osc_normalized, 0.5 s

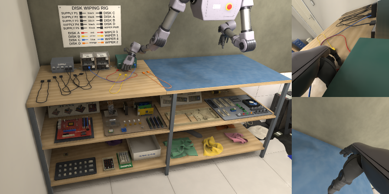R 320 -321 187, 0 0 -100, 94 -34 0, 96, tips 15 -12 123, 26 105 124, 5 106 125, -16 106 122, -40 102 103. L 329 556 -3, 11 14 -98, 83 -55 2, 5, tips 15 -32 108, 22 -61 109, 5 -43 74, -11 -40 66, -27 -38 59. Base. Camera -1478 866 736, 85 -24 -47, -25 -97 3

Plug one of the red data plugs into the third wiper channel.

[0.000, 0.000, 0.000, 0.000, 0.000, 0.000, -1.00, 0.000, 0.000, 0.000, 0.000, 0.000, 0.000, 0.000, 0.000, 0.000, 0.000, 0.000, 0.000, 0.000, 0.000, 0.000, -0.001, 0.000, -0.007, 0.000, 0.000, 0.000, 1.00, 0.003, -0.031, -0.001, -0.001, 0.029, 0.004, 0.000, 0.000, 0.000, 0.000, 0.000, 0.000, 0.000, 0.000, 0.000, 0.000, 0.000, 0.000]
